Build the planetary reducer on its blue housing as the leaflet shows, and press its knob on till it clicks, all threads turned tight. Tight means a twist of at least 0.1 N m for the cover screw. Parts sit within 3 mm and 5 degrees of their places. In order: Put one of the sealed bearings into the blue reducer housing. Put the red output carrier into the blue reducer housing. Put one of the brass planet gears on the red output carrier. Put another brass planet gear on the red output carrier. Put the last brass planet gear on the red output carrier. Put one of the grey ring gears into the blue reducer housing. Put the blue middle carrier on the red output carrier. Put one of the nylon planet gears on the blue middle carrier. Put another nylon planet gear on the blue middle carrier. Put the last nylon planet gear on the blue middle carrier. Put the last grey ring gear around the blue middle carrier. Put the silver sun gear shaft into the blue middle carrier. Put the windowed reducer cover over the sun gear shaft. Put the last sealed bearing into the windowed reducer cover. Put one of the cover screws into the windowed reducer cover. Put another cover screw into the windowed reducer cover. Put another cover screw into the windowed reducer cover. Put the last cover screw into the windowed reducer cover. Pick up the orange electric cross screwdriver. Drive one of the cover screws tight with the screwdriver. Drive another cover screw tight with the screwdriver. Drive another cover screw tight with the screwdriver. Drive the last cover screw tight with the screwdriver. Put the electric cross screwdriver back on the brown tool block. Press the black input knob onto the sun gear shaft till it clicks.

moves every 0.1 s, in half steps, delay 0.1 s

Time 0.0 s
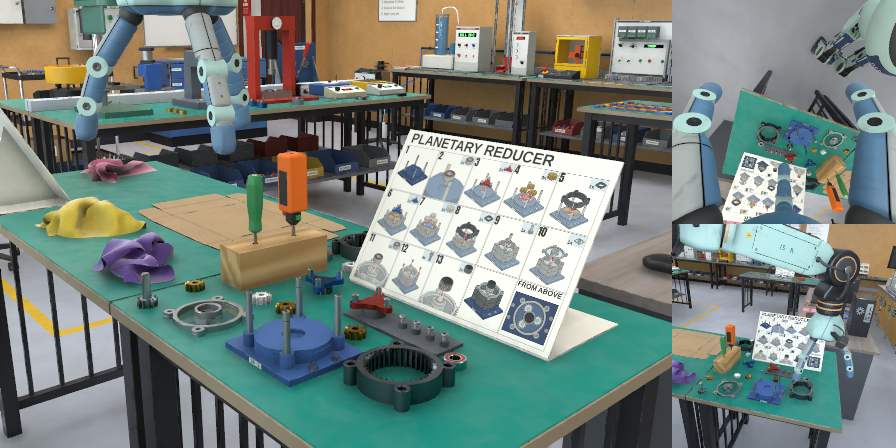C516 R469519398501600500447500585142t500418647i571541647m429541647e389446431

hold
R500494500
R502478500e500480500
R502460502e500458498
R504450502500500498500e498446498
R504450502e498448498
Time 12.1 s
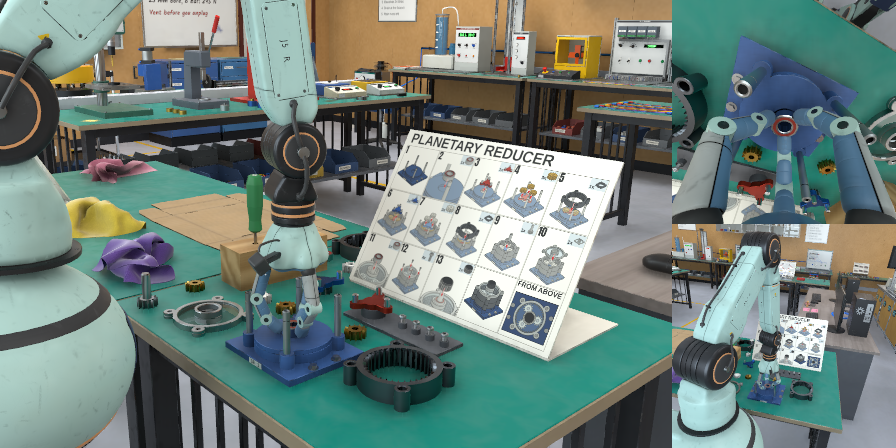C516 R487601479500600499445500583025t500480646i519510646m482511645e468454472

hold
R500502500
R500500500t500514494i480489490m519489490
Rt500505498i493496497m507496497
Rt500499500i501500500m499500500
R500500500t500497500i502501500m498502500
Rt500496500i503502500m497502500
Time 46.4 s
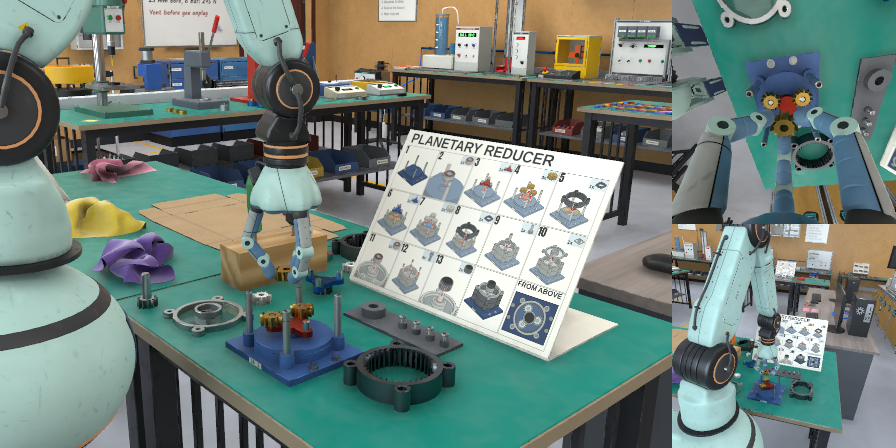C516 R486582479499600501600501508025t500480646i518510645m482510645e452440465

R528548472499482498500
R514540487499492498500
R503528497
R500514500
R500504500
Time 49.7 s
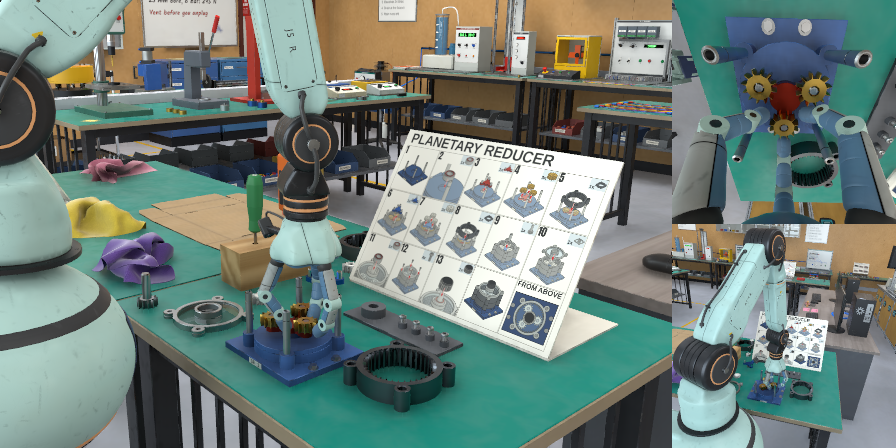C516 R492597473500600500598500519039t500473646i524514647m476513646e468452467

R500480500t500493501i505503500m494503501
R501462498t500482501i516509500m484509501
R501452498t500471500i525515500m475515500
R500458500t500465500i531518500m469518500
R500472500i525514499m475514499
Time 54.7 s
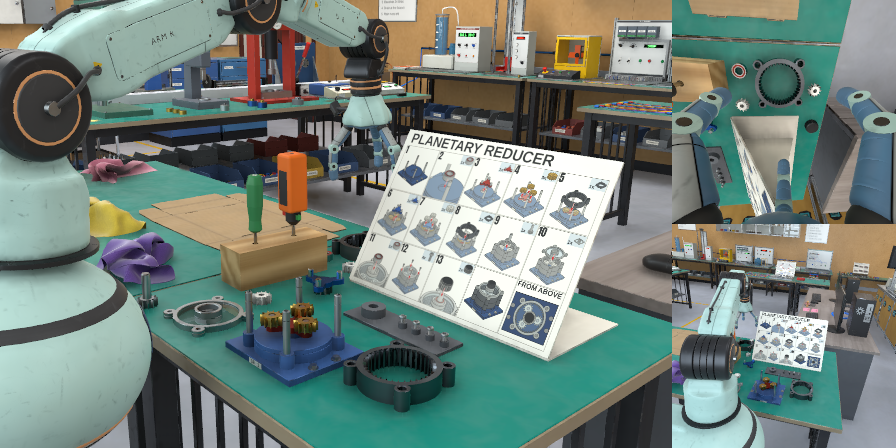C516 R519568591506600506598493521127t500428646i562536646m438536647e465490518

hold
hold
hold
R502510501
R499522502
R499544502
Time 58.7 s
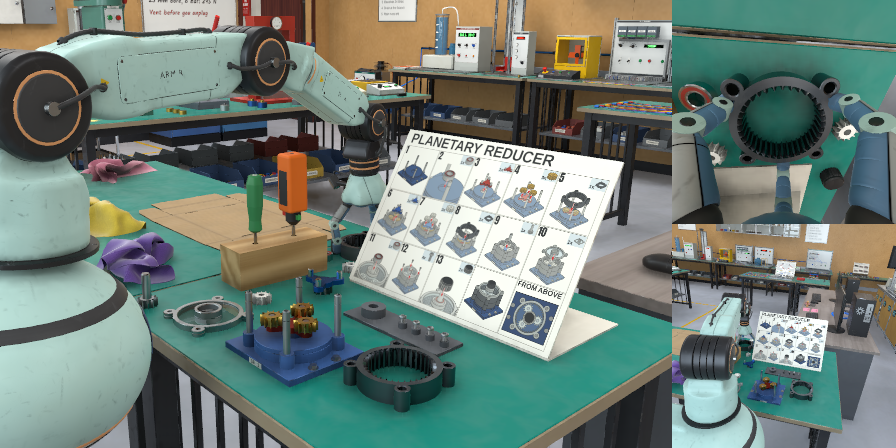C516 R519606593506600507597493523104t500437647i552529647m449528647e468513522

R499450502
R496428501
R487402503500496500500m531485496
R478386504499494502500
R472376505499492502500
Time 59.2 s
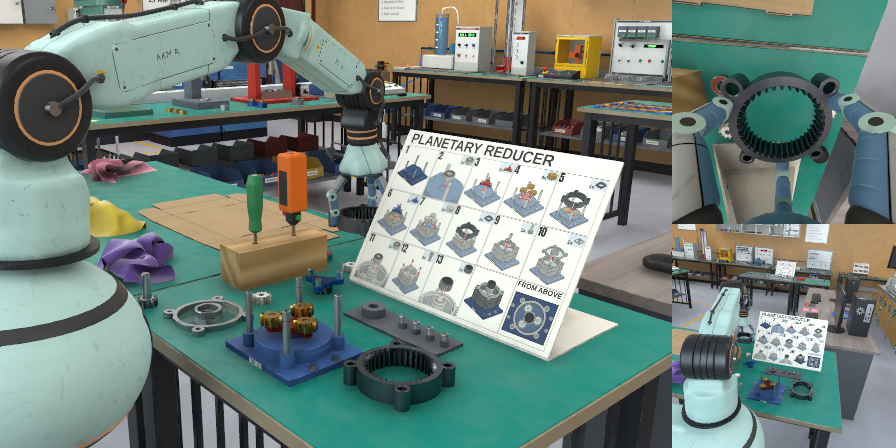C516 R517588593506600508597492525104t500437647i551529647m449528647e466501521

R468374502499490502500
R466374497499488502500
R465374491498486501500
R464376480497484503500
R466386466497482503500i470484496m532486496
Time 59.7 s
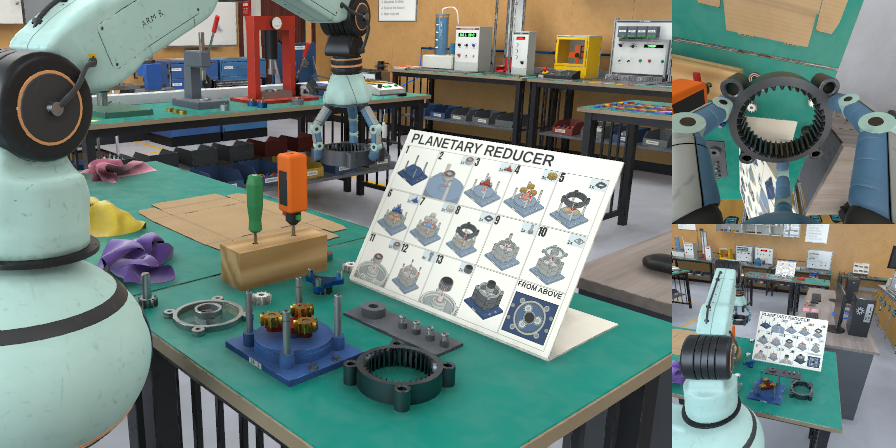C516 R508555592504600508593493535104t500437647i551529647m449528647e459479516

R473406447499478502500
R480430430499476502500
R490462408497474503500
R497490389497472503500
R502514378498470501500
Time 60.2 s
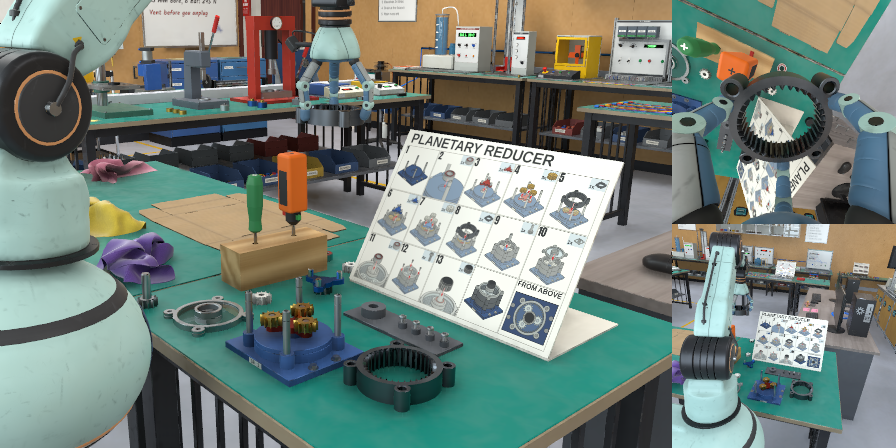C516 R502537577501600508585495553104t500437647i552528647m449528647e453457502

R503528376498470501500
R502540380499470502500
R503546383499470502500
R501548382498468501500
R497550381498466499500
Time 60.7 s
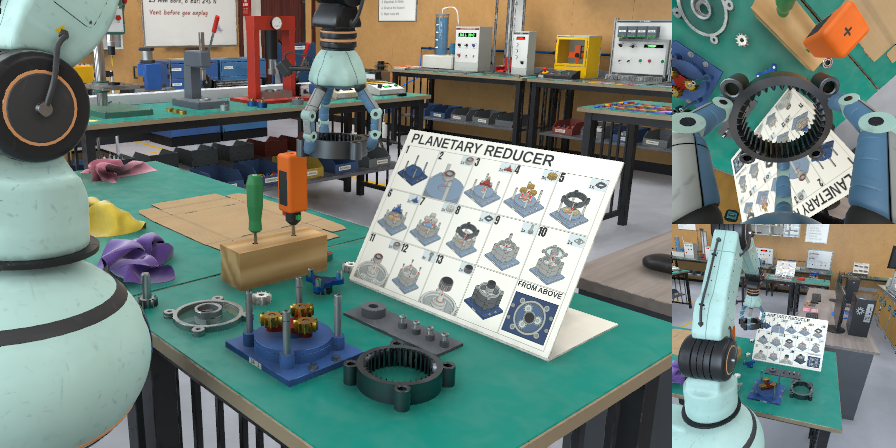C516 R502547541498600508564495576104t500437647i552528647m449528647e450443484

R492548384500464500500
R485546386500460500500
R480546385500456500500
R473544385500452500500
R467544385500450500500
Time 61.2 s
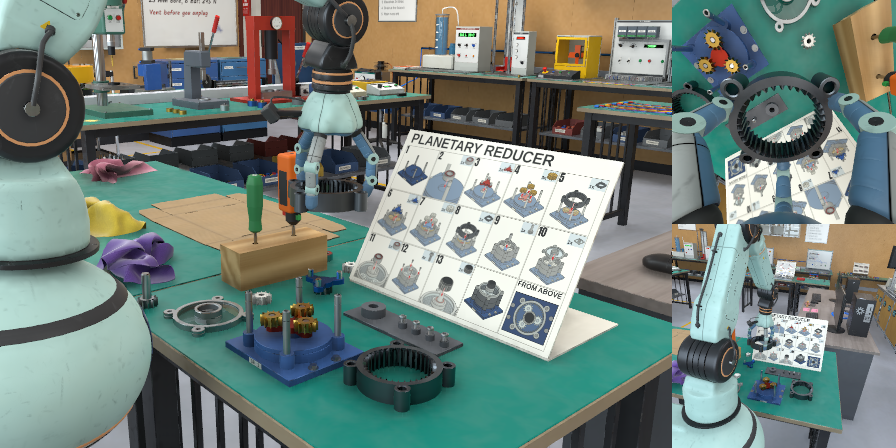C516 R498561509496600508531494595104t500437647i552528647m449528647e449438472

R463544391500450500500
R464544403500452500500
R466544418500456500500
R476546442500468500500i468485496
R483546462500480500500
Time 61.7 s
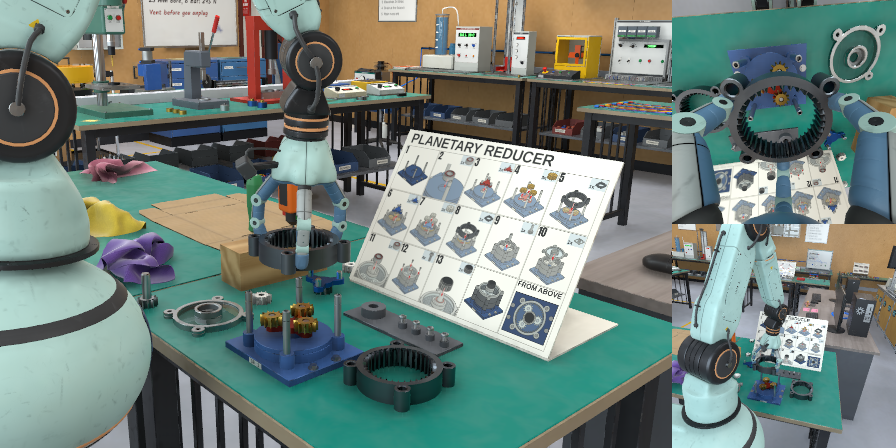C516 R489573483493600507488492599104t500436647i552528647m449528647e450436464

R492538483
R497526495
R498512499
R500502500
hold
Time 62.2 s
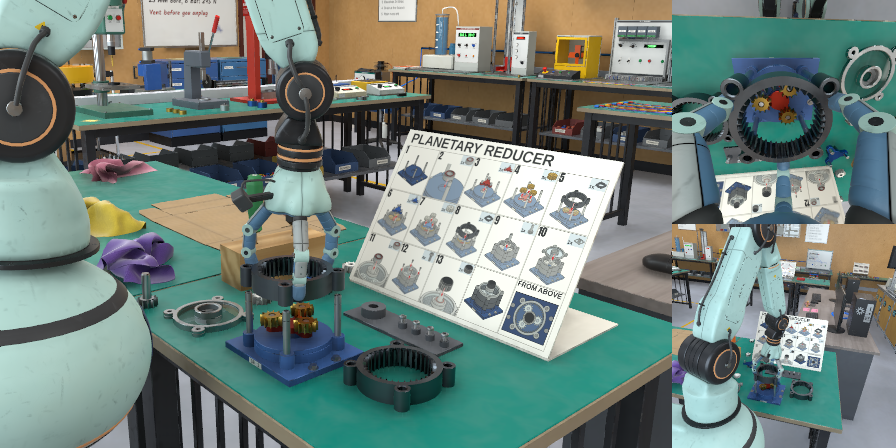C516 R487581480493600507483492598104t500437647i552529647m449528647e457440465

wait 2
R499504502
R501508502500498500500
R502512501
R502514501
R500514500
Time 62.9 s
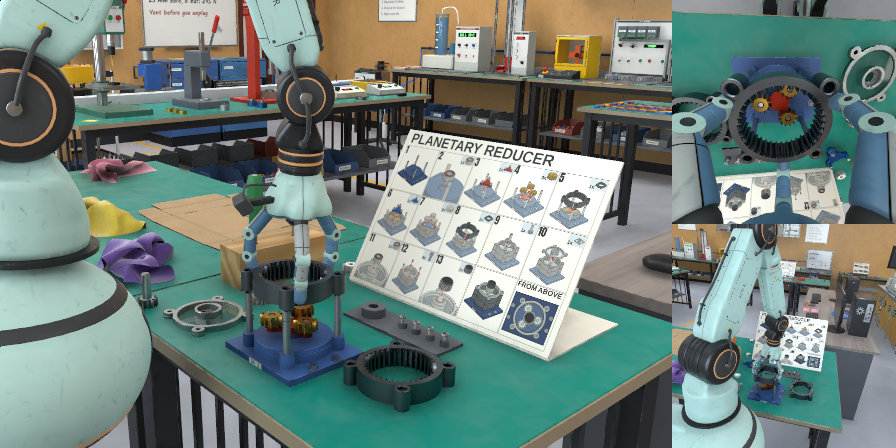C516 R487583480493600506482492598104t500437647i552529647m449528647e459441466

R500510500
hold
R500500500
hold
hold
R500508500
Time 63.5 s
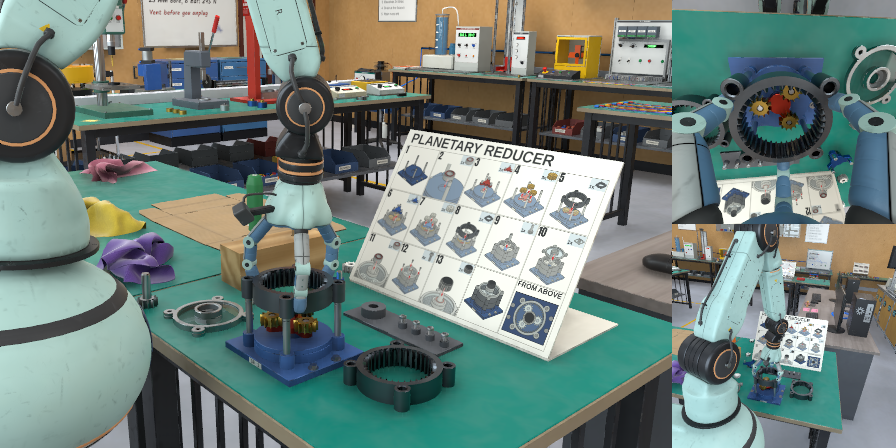C516 R487585480493600506482492598104t500437647i552529647m449528647e461442467

R500520500
R500530500
R500534500
R500536500
R500536500
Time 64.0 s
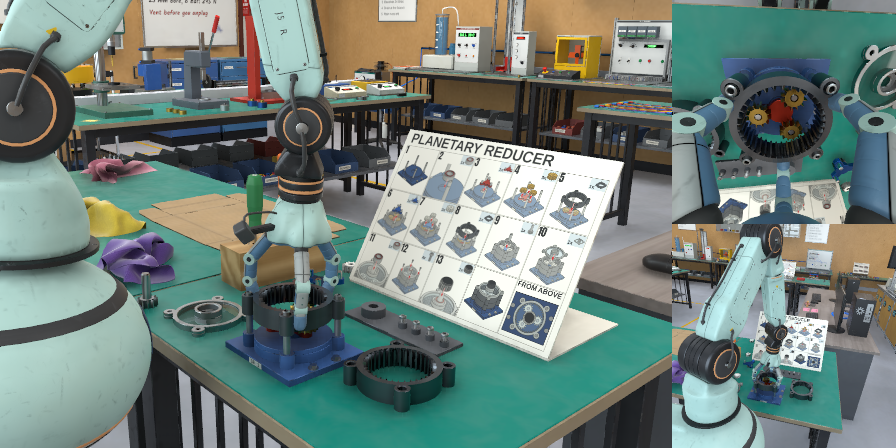C516 R487593480493600506482493598104t500437647i552529647m449528647e466447469

R500530500
R500522500
R500512500
hold
hold
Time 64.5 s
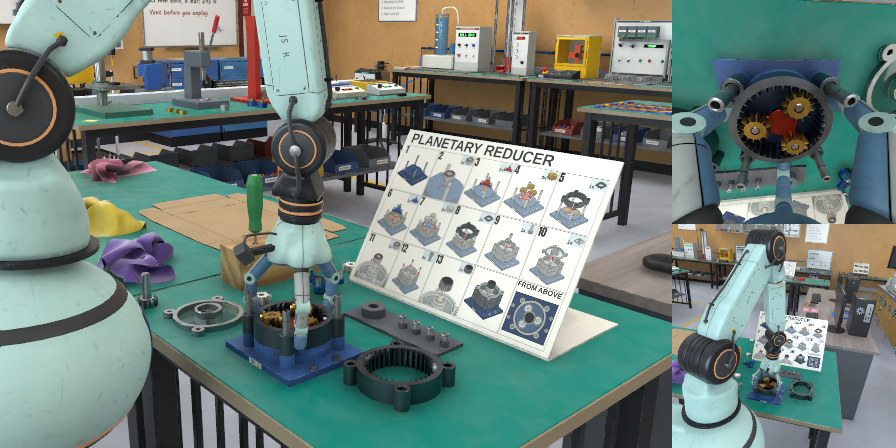C516 R487599480494600506482493598104t500437647i552529647m449528647e472452471

hold
Rt500515501i476488498m524489498
Rt500505500i492496500m508496500
Rt500499500i501501500m499500500
Rt500497500i503502500m497502500
Rt500495500i504502500m496502500
R500500500t500494499i506504500m493505500
Rt500497500i504503500m495504500
Rt500500499
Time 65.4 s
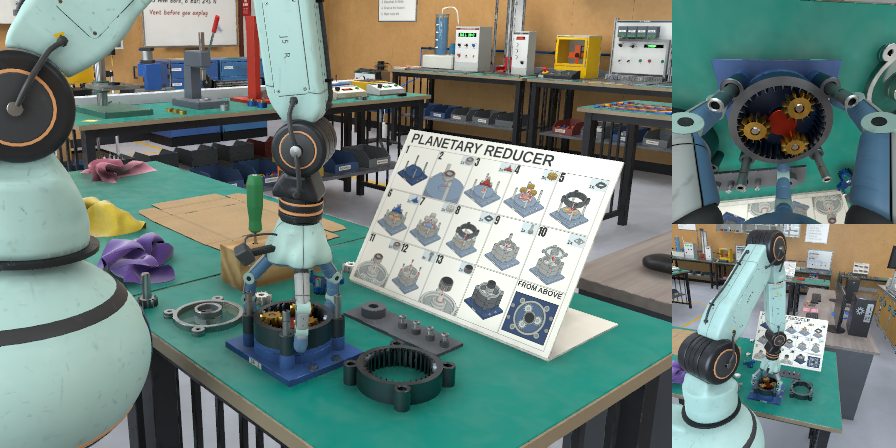C516 R487599480493600506482493598118t500430647i558533647m443532647e472452471

Rt500502500
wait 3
R500494500
R500486500
R500476500
R500464500
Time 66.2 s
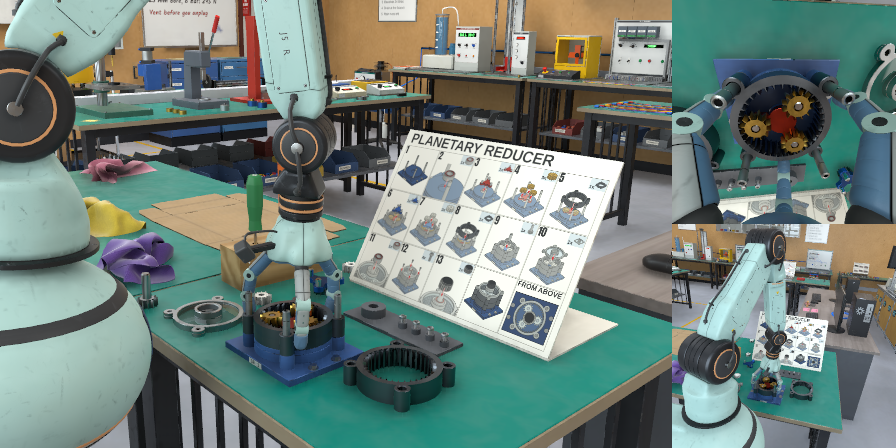C516 R487598480493600506482493598119t500432647i559533647m441533647e471451471

R500450500
R500440500t500506500i495498500m504498500
R499442502t500512500i490495500m510495500
R501448504t500511500i490494500m510495500
R504458518498496499500t500508500i490494500m510495500
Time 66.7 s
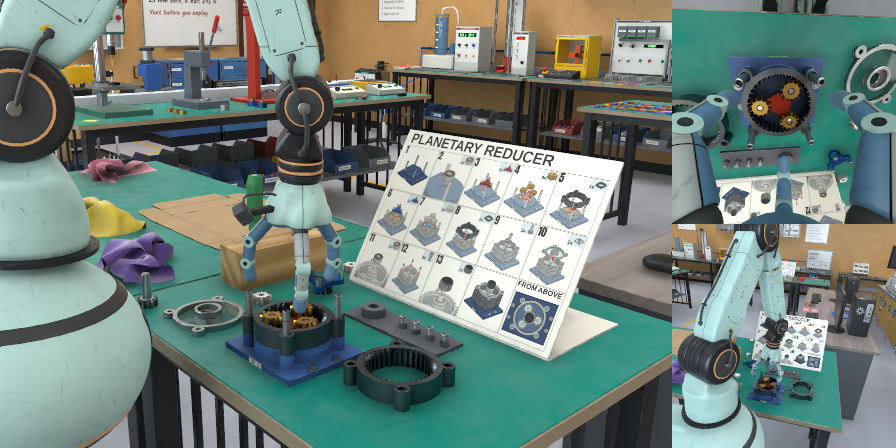C516 R487584480494600507482492598110t500437647i554532647m445531647e460442466

R506466533498492499500t500504500i490494500m510494500
R509474552500486500500t500504500i490494500m510494500
R511484567501482498500t500505500i490494500m510494500
R511492582499478496500t500508500i490494500m510494500
R513498589499476496500t500508500i495497500m509495500
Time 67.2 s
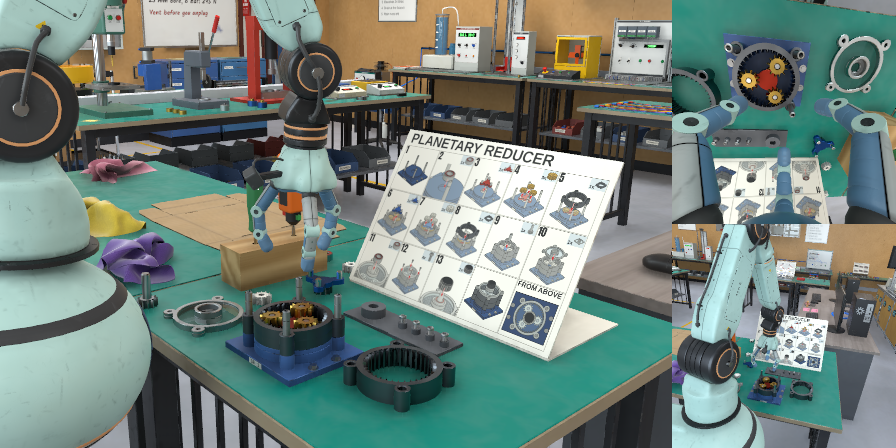C516 R489575491494600505473494596080t500447647i539523647m460523647e453438468

R514504593501472496500t500511500i495497500m505497500
R513512591499468496500t500512500i496498500m503498500
R513522591499466496500t500505499i491495498m508495498
R511532588499468496500t500504500i498499500m501499500
R510540584499472496500t500502500
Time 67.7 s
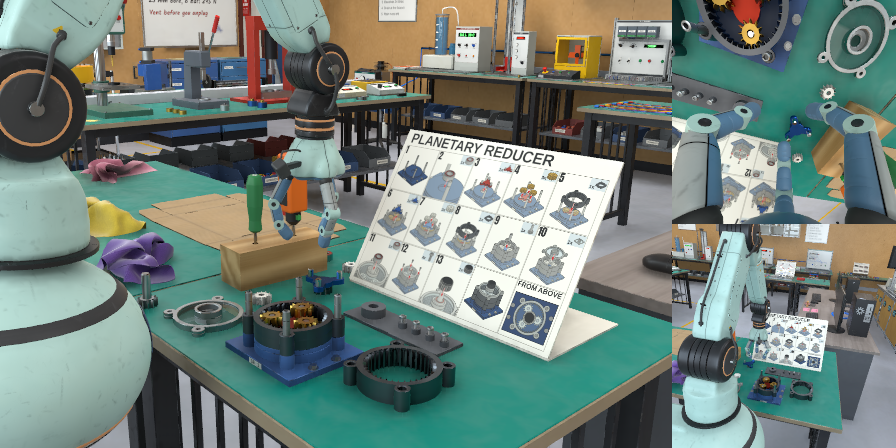C516 R493578515497600502447497585056t500462647i530517647m470517647e455445482

R511542575501478496500
R507546564501484496500
R505546549501488498500
R504542532501492498500
R503536519501496498500
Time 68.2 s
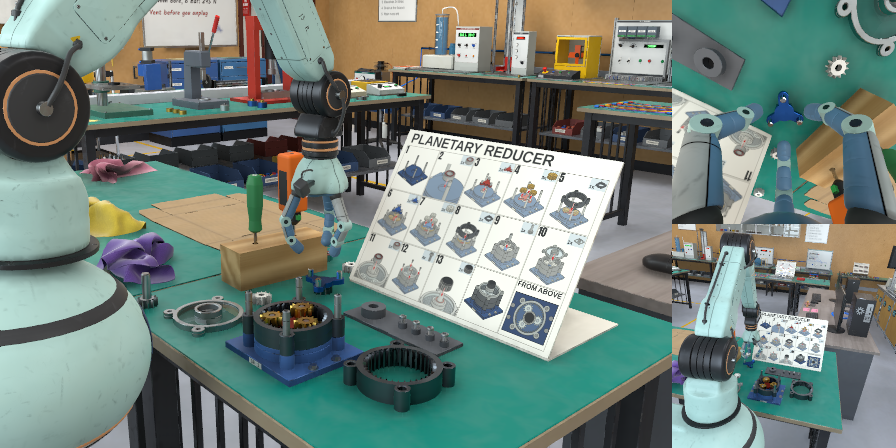C516 R496589534499600500432500573054t500464647i530517647m469517647e460457496

R502526509
R499516502
R500508500
hold
hold
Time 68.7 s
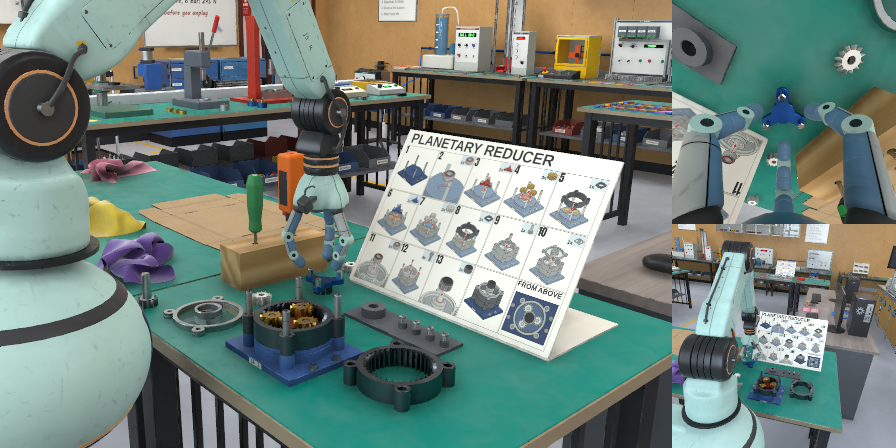C516 R496596537500600500430500572054t500464647i530517647m469517647e463462500

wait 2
R503510505500496500500
R504520509500494500500
R504532507500494500500
R501540504
R499538502
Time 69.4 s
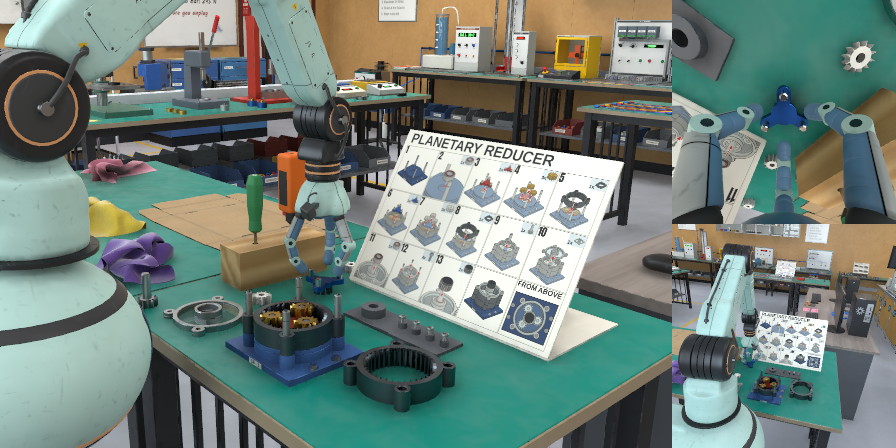C516 R497600538500600500428500569054t500464647i530517647m469517647e464465502

R500528500
R501516498
hold
hold
Rt500506500i494497500m506497500
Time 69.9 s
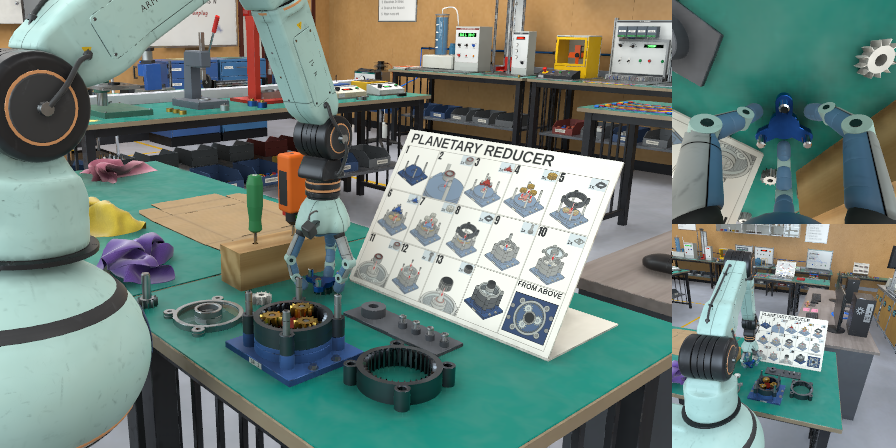C516 R497606538500600500428500569054t500464647i530517647m469517647e466470504

Rt500512500i489494500m511494500
Rt500512500i489494500m511494500
Rt500503500i498499499m502499499
Rt500506498i491495496m509495496
Rt500514494i482489490m518489490
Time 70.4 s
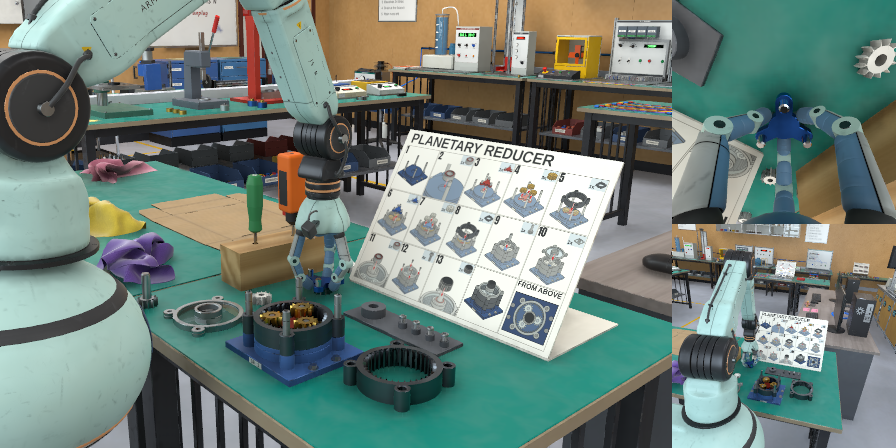C516 R497606538500600500428500569035t500475647i522513647m478513647e466470504

Rt500521490i473484484m527485484
hold
Rt500520490i475486485
hold
Rm525485485
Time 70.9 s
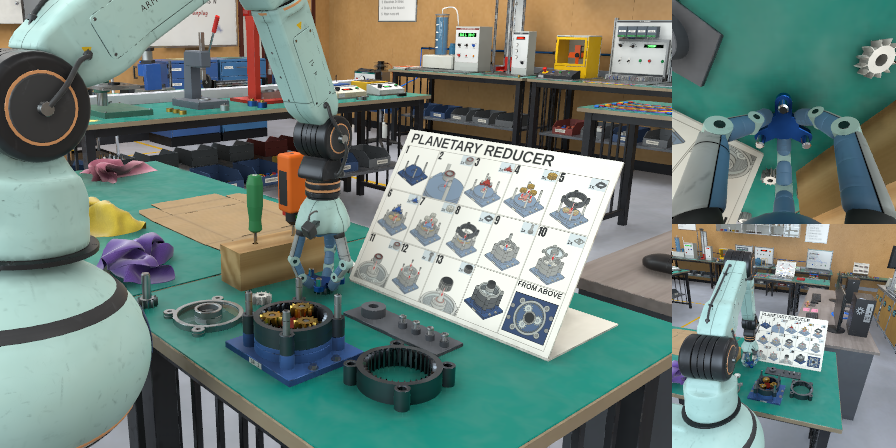C516 R497606538500600500428500569029t500477646i519511645m480511646e466470504

hold
hold
R500488500
R500474500
R500454494500504500500
R496438482500512500500
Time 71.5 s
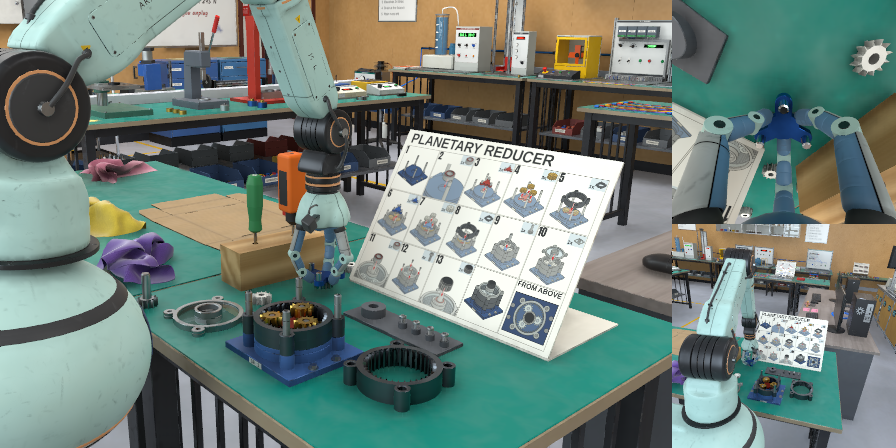C516 R497604538500600500428500569029t500477646i519511645m480511646e465468504

R494426461500528500500
R493422440500544500500
R492426417499558502500
R488434399498566501500
R487448387498568501500
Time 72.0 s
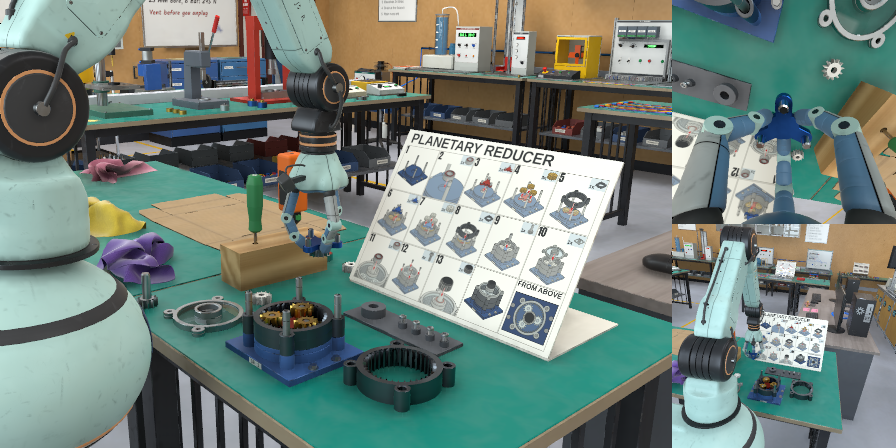C516 R495583523500600501459499591029t500477646i519511645m480511646e459451490

R485462380498568501500
R482482377498568501500
R479496380498566499500
R479512393498560499500
R483526410498550501500
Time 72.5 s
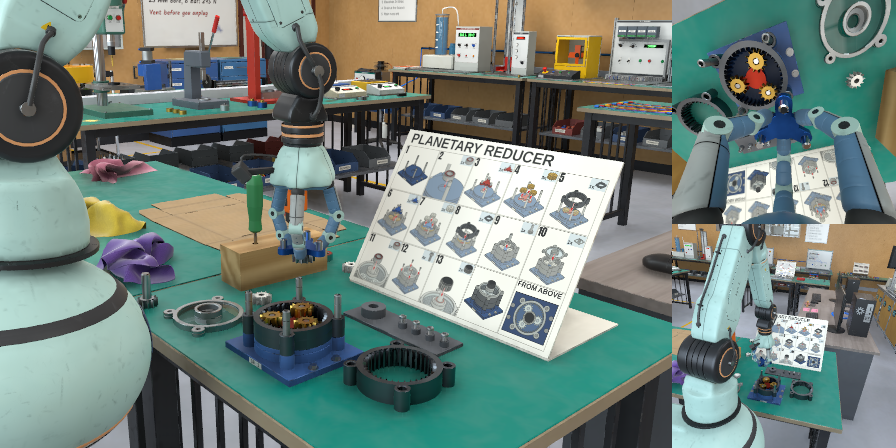C516 R490577491500600500519499598029t500477646i519511645m480511646e452439472

R488542439498534501500
R493548465498520499500
R496540484
R497528495
R498514499
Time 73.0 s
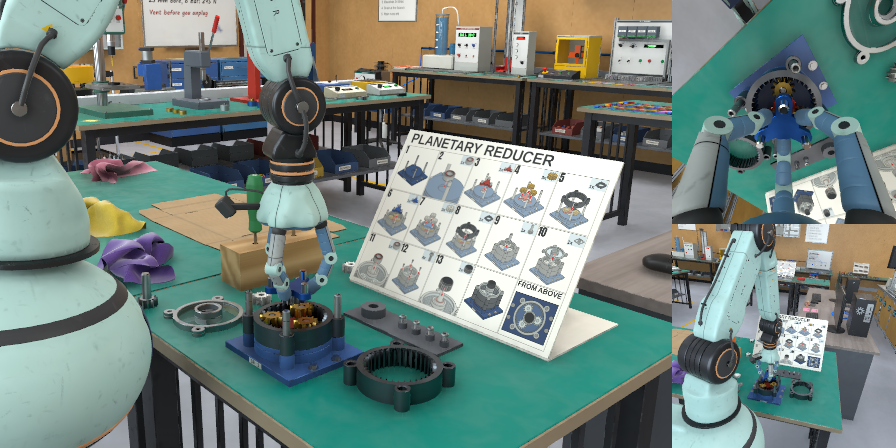C516 R487587479500600500541500591029t500477646i519511645m480511646e460442469

R500504500
hold
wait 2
R500506500
R501514502
R501518502
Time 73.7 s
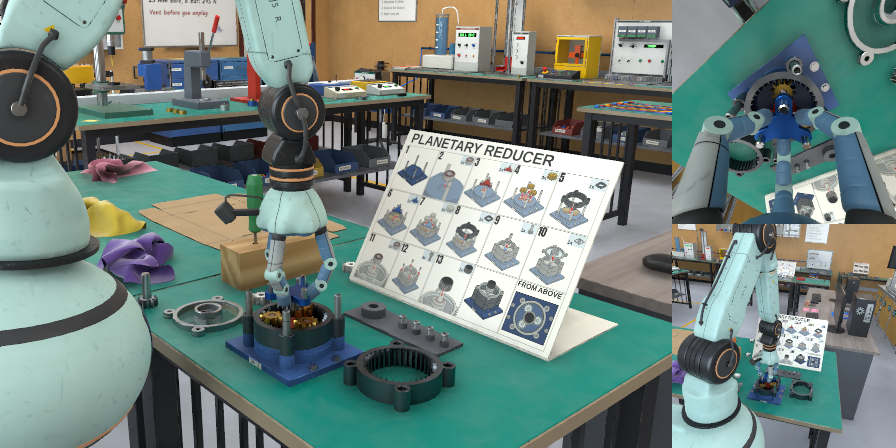C516 R487589479500600499541501591029t500477646i519511645m480511646e462444470

R500516500
R500508500
hold
hold
R500506500500496500500
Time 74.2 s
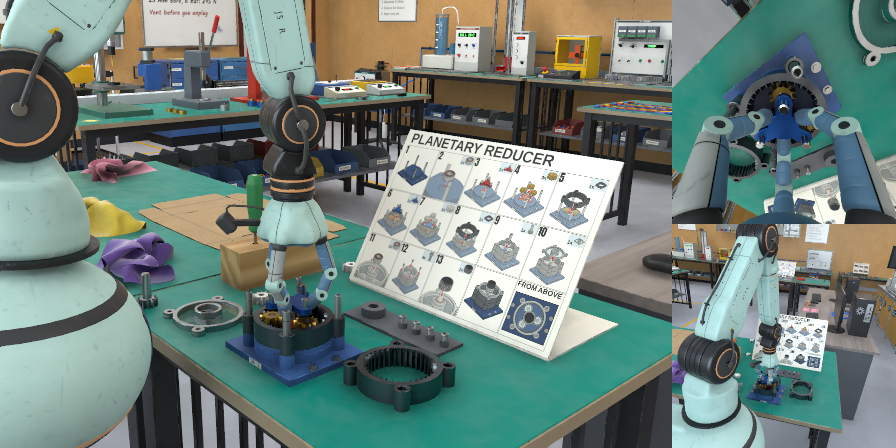C516 R487592480500600499541501591029t500477646i519511645m480511646e465446472

R500512500500494500500
R500512500500490500500
R501508498500488500500
R501504498500492500500
R500502500
